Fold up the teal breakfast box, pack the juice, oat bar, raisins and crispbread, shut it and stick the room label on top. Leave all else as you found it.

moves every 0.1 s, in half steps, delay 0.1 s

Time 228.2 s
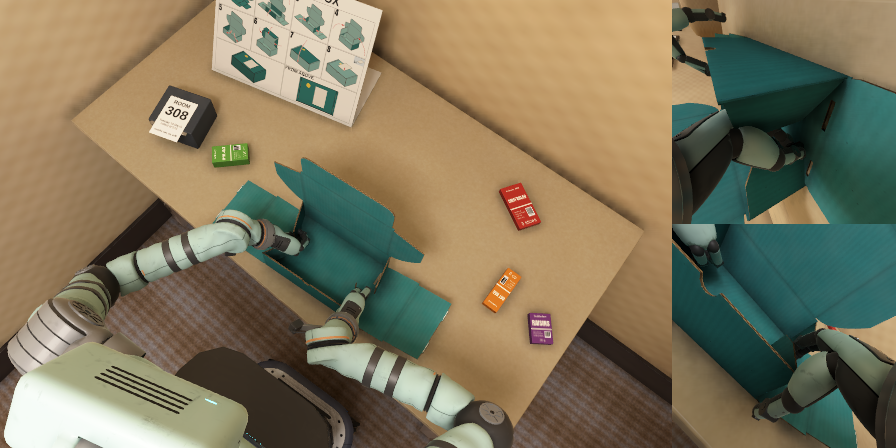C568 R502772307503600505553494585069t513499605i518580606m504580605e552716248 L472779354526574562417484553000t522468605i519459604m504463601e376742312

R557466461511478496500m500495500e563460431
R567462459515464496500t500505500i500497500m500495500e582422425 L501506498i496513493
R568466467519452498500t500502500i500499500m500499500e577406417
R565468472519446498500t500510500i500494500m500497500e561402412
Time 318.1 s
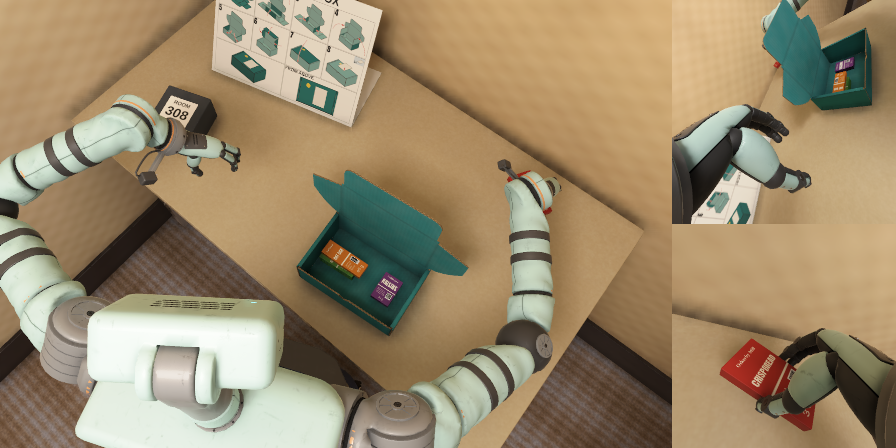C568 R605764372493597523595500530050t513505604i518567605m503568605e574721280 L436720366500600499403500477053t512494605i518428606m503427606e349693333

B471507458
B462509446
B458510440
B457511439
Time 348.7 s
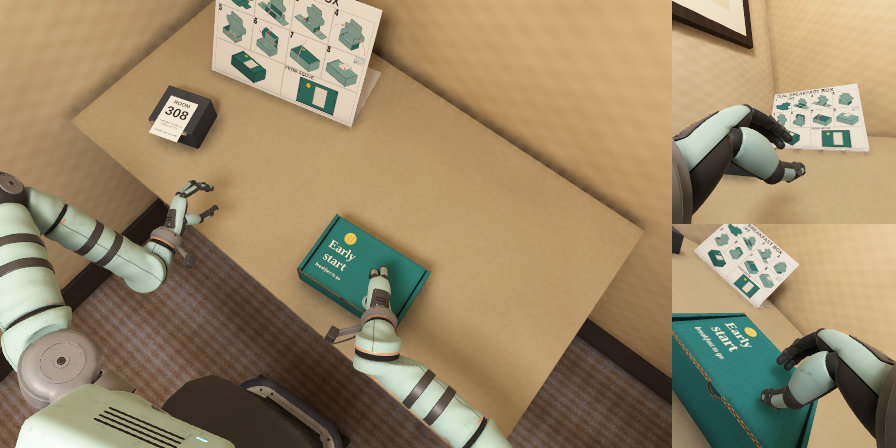C568 R514752316493596526525477594037t513515605i518564606m504565606e561712226 L424749365563555555522555420030t512482605i518439606m503439605e358684333

R566456515462456477500e507408517 L403510561531500537500e461496472
R565464503475448483500i500502500m500499500e509438495 L404512559532500538500
R564476492484440492500t500499500e511462478 L404512559532498538500
R565482485491436500500 L406514558531498537500
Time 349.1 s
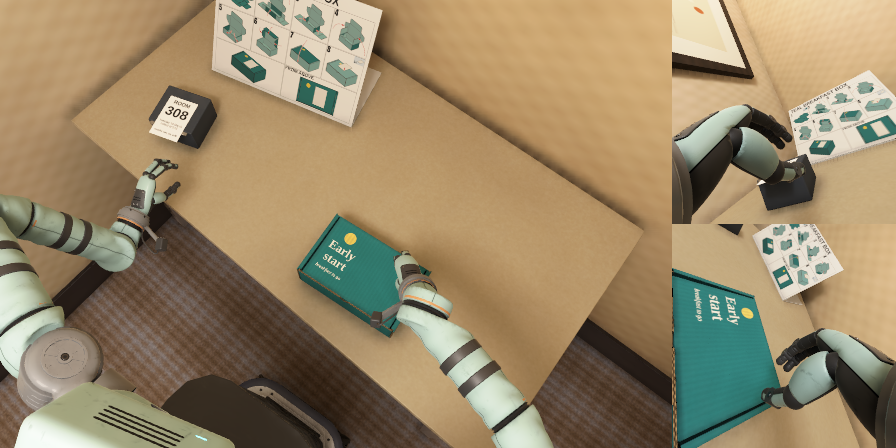C568 R529745317504600502488499599034t513516605i518563605m504563605e564691229 L402753380546556569502577436030t512482605i518439606m503439605e349682327

R564486483496436504500 L413514562529500537500
R562492479497436505500 L441526565525498526500e515546514
R556490481497440505500 L471536568520498514500
R532494489498464504500 L500544567513498504500
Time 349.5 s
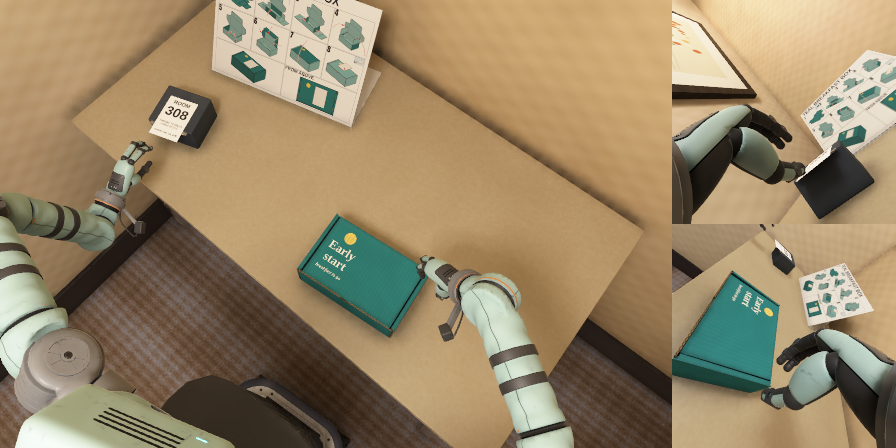C568 R543742314501600500443501582035t513516604i518563605m504563605e566690224 L385758395534549580483587454030t512482605i518439606m503439605e349688327

R509498495499486502500 L518542558510498498500
R500500496 L516524530
L508504506
hold
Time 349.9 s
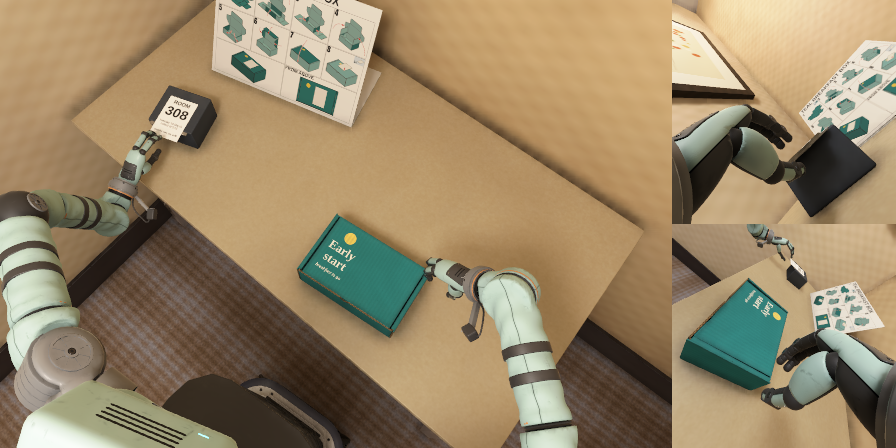C568 R545742314500600500434500575035t513515604i518563605m504563605e565693225 L387765406534544583483590459030t512482605i518439606m503439605e358701332

L503494495500498500500
L504496497
hold
hold
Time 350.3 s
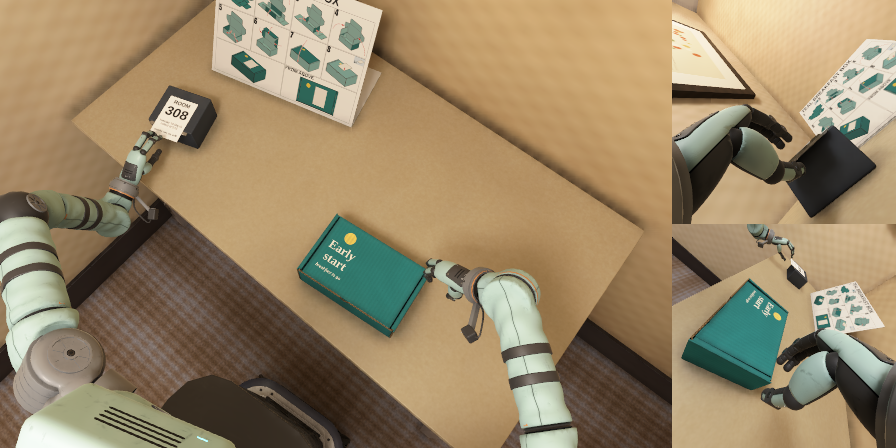C568 R545741313500600499434500575035t513515604i518563605m504563605e565693225 L387765406533544583483590459030t512482605i518439606m503439605e358701332

hold
hold
L502494496
hold
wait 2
